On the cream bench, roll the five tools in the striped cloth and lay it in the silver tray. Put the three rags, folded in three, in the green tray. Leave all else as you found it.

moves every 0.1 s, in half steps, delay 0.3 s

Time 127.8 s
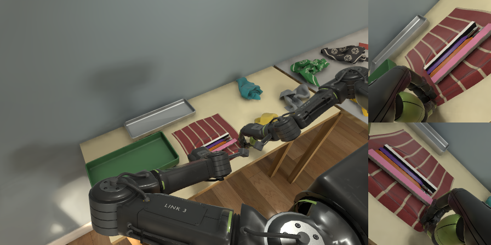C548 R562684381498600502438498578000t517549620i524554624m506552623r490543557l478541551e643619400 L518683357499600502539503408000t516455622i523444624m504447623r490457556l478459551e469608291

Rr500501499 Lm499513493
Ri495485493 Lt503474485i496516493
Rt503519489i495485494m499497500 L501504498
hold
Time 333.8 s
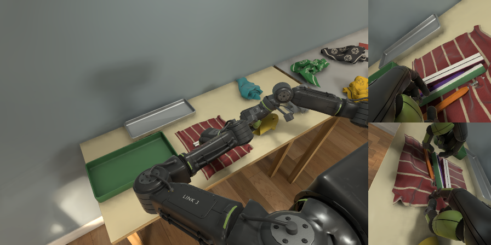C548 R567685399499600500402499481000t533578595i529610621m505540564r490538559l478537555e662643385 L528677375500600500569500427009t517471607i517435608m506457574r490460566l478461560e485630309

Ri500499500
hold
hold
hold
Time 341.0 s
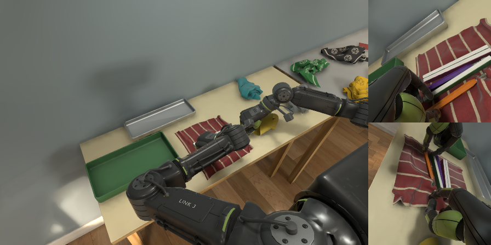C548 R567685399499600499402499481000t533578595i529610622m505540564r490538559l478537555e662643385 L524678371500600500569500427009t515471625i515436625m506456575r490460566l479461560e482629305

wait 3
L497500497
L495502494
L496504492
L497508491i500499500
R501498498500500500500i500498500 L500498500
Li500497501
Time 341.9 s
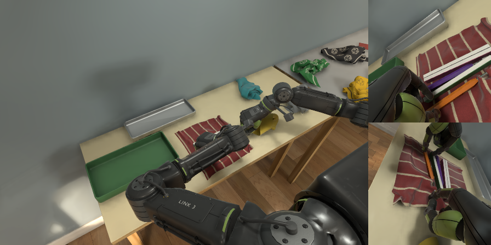C548 R567685399499600499402499481000t533578595i529610622m505540564r490538559l478537555e662643385 L524678371500600500569500427009t515471625i515437625m506456575r490460566l479461560e481629304

hold
hold
Li499499500
Ri500500501 Li499499500
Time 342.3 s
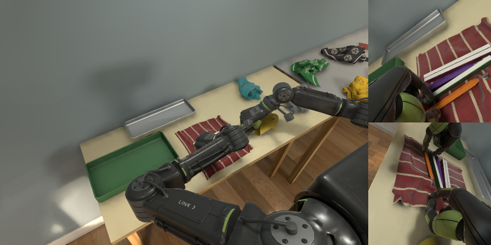C548 R567685399499600499402499481000t533578595i529609621m505540564r490538559l478537555e662643385 L524678371500600500569500427009t515471625i516437625m506456575r490460566l479461560e481629304

hold
hold
hold
Ri500500499
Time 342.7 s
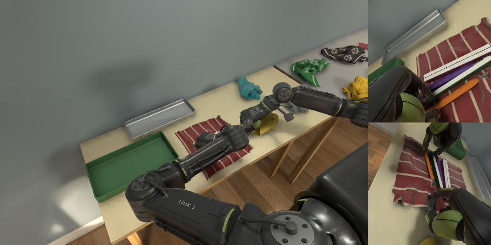C548 R567685399499600499402499481000t533578595i529609622m505540564r490538559l478537555e662643385 L524678371500600500569500427010t515471625i515436625m506456575r490460566l479461560e481629304

hold
hold
hold
Ri499500500
hold
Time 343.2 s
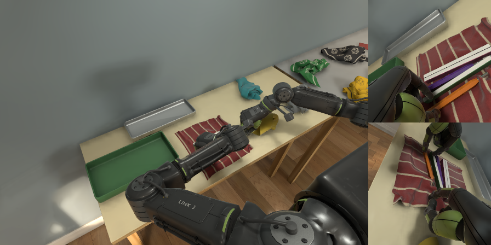C548 R567685399499600499402499481000t533578595i529609621m505540564r490538559l478537555e662642385 L524678371500600500569500427010t515471625i515436625m506456575r490460566l479461560e481629304

hold
Ri500501500
hold
hold
Ri500500501
Ri500499501
hold
hold
hold
hold
hold
Ri501499500
hold
hold
Ri500499500
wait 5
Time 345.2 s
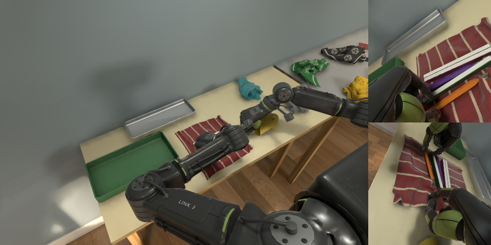C548 R567685399499600499402499481000t533578595i529610621m505540564r490538559l478537555e662643385 L524678371500600500569500427010t515471625i515436625m506456575r490460566l479461560e481629304

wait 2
Ri499499500 L501498496
L504498495500498500500
L504498495
L504498495500498500500
L504498495
L504500495500498500500
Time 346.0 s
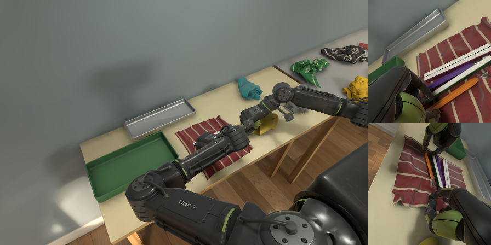C548 R567685399499600499402499481000t533578595i529609621m505540564r490538559l478537555e662643385 L524678371500600500569500428010t515471625i515436625m506456575r490460566l479461560e481629304

Ri500500501 L504504495
L504506495
L506506495
L506508495
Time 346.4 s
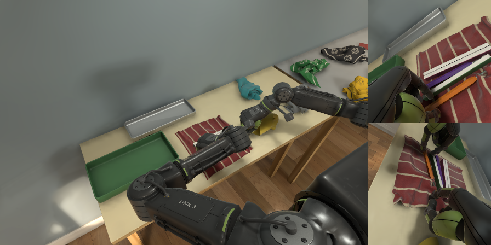C548 R567685399499600499402499481000t533578595i528609621m505540564r490538559l478537555e662643385 L525678370500600500570500429010t515471625i515436625m506456575r490460566l479461560e482630304

L504508493
L504506493
Ri501500499 L504504493
L506502494
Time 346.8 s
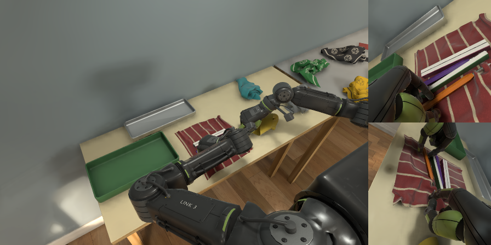C548 R567685399499600499402499481000t533578595i528610622m505540564r490538559l478537555e662642385 L526680369500600500570500429010t515471625i515435625m506456575r490460566l479461560e483631304

L504502495
L503500497
L501498496
hold
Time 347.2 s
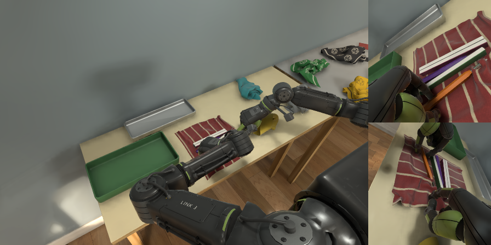C548 R567685399499600499402499481000t533578595i529610621m505540564r490538559l478537555e662643385 L527682368500600500570500429010t515471625i515435625m506456575r490460566l479461560e483632304

Ri499500501
hold
hold
Lt500494500i501505500
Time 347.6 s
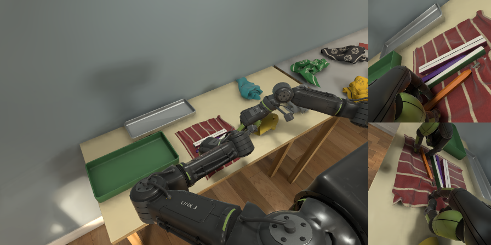C548 R567685399499600499402499481000t533578595i529610621m505540564r490538559l478537555e662643385 L527682368500600500570500429010t515471625i515435625m506456575r490460566l479461560e483632304

hold
Lt500494500i501505500
Lt499494500i500505500
Ri500499500 Lt500494500i500503500
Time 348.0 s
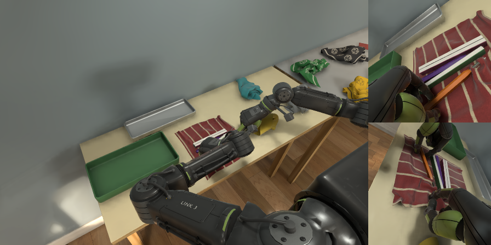C548 R567685399499600499402499481000t533578595i529610622m505540564r490538559l478537555e662643385 L527682368500600500570500429006t515468625i515438626m506456575r490460566l479461560e483632304

Lt500496499i500504499m500500499
L501500498t501493497i501508497m500500497r500500498l500500498
Lr500500497l501500497
Ri500499500 Lt501490497i502510498m500500497
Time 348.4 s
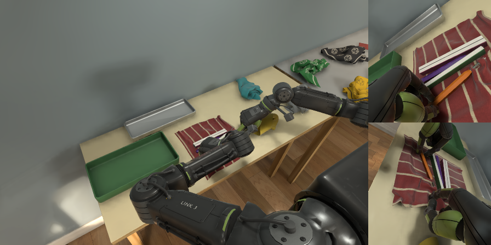C548 R567685399499600499402499481000t533578595i529610621m505540564r490538559l478537555e662642385 L527682368500600500570500429000t515464626i516441626m506456575r490460566l479461560e483632304

Lm500500497r500500497l501499497
Lm500500497r500500497
Li501509497m500500497r500500497l500500498
Lm500500497r500499498l500500498
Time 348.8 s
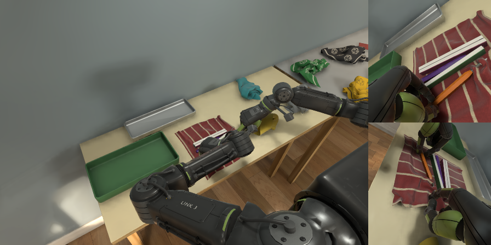C548 R567685399499600499402499481000t533578595i529610621m505540564r490538559l478537555e662643385 L527682368500600500570500429000t515463625i516442626m507456571r490460563l479461557e483632304

hold
hold
Lm500500499r499499499l500499499
hold
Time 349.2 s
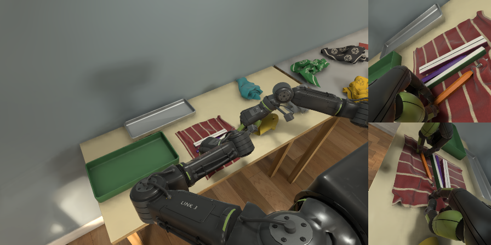C548 R567685399499600499402499481000t533578595i529610621m505540564r490538559l478537555e662643385 L527682368500600500570500429000t515463625i516442626m507456567r491460560l479460554e483632304

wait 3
Ri501500500 L499502497
L499506497501500498500
hold
hold
Ri499500500
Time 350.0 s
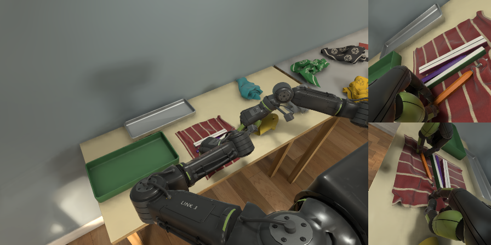C548 R567685399499600499402499481000t533578595i529610621m505540564r490538559l478537555e662643385 L527682368500600500570500429000t515463625i516442626m507456566r490459559l478459553e483632304

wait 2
L497506495
L496506492
L495506490499498502500
L493506489
L492506487
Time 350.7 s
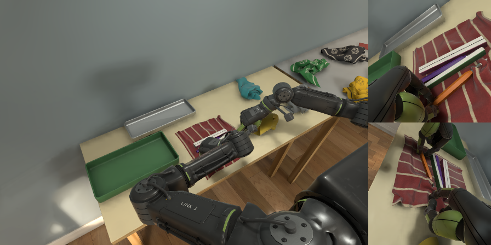C548 R567685399499600499402499481000t533578595i529610621m505540564r490538559l478537555e662643385 L527682368501600500570500429000t515463625i516442626m507456566r490459559l478459553e483632304

Ri500500501 L490508484
L489508482
L489508482
L491508482
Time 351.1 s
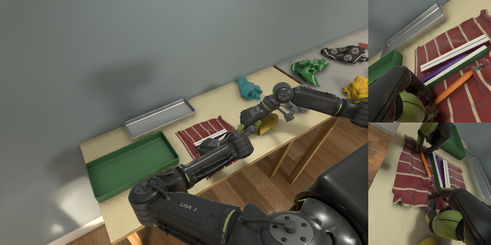C548 R567685399499600499402499481000t533578595i529610621m505540564r490538559l478537555e662643385 L526682366500600500571500429000t515463625i516442626m507456566r490459559l478459553e482632302

L490508484
L488508484
Ri500499500 L489508482e491494489
L490508480
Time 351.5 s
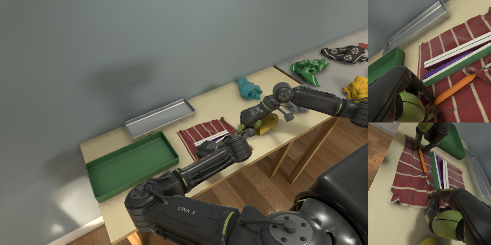C548 R567685399499600499402499481000t533578595i529610622m505540564r490538559l478537555e662643385 L525682364500600501571500429000t515463625i516442626m507456566r490459559l478459553e481632299

L489508482
Ri500498500 L489508482
L489506482
L491506482
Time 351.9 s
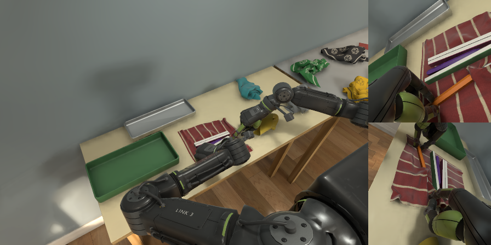C548 R567685399499600499402499481000t533578595i529611621m505540564r490538559l478537555e662643385 L523682361500600501571501429000t515463625i516442626m507456566r490459559l478459553e479631297

L492506485
Ri499499500 L493508487
L495506490
Ri500501500
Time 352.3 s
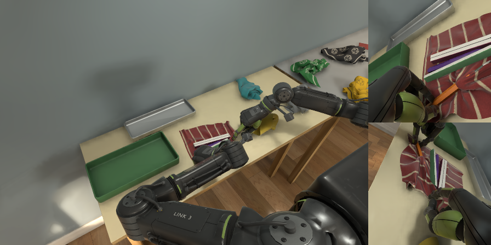C548 R567685399499600499402499481000t533578595i529610621m505540564r490538559l478537555e662643385 L521682359500600501571500429000t516463625i516442626m507456566r490459559l478459553e477630294

hold
hold
hold
hold
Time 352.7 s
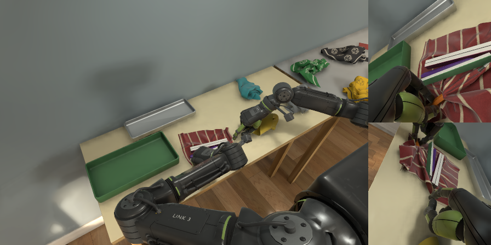C548 R567685399499600499402499481000t533578595i529609621m505540564r490538559l478537555e662643385 L520682358500600501571500429000t515463625i516442626m507456566r490459559l478459553e477630293

hold
hold
hold
hold
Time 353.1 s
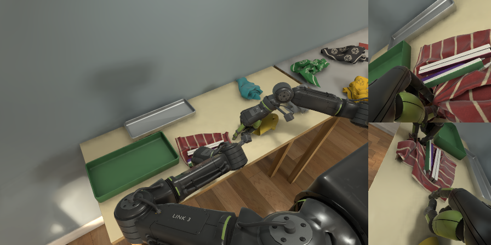C548 R567685399499600499402499481000t533578595i529610621m505540564r490538559l478537555e662643385 L520682357500600500571500429000t515463625i516442626m507456566r490459559l478459553e477630293

hold
hold
hold
hold
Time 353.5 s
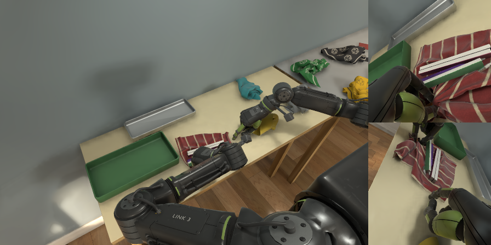C548 R567685399499600499402499481000t533578595i529610621m505540564r490538559l478537555e662643385 L520682357500600500571500429000t515463625i516442626m507456566r490459559l478459553e477630293

hold
hold
hold
hold
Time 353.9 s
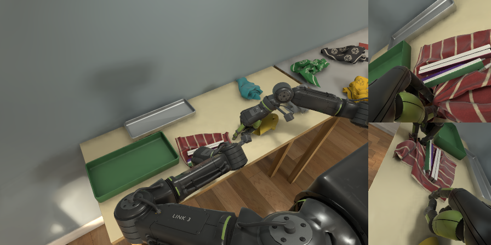C548 R567685399499600499402499481000t533578595i529610621m505540564r490538559l478537555e662643385 L520682357500600500571500429000t515463625i516442626m507456566r490459559l478459553e477630293

hold
hold
hold
hold
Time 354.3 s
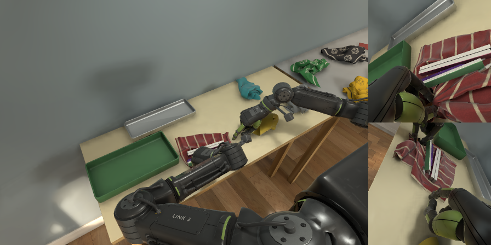C548 R567685399499600499402499481000t533578595i529610621m505540564r490538559l478537555e662643385 L520682357500600500571500429000t515463625i516442626m507456566r490459559l478459553e477630293

hold
hold
hold
hold
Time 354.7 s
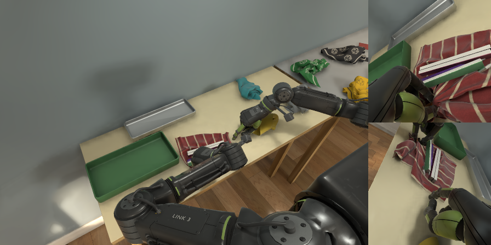C548 R567685399499600499402499481000t533578595i529610621m505540564r490538559l478537555e662643385 L520682357500600500571500429000t515463625i516442626m507456566r490459559l478459553e477630293

hold
hold
hold
hold
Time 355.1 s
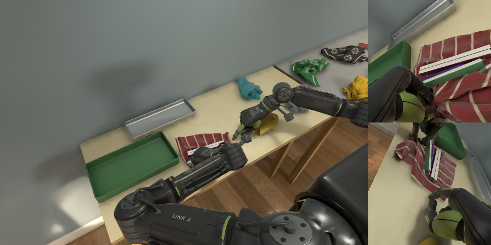C548 R567685399499600499402499481000t533578595i529610621m505540564r490538559l478537555e662643385 L520682357500600500571500429000t515463625i516442626m507456566r490459559l478459553e477630293

hold
hold
hold
hold
